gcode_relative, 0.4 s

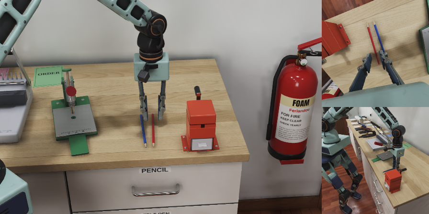R 607 36 49, 1 1 -100, -68 73 0, 30. Camera -244 -752 804, 63 56 -54, 66 -75 -1

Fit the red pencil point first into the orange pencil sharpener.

G91 G1 X-0.8 Y1.0 Z-18.3 A0.0 B0.0 C0.0 S16.7
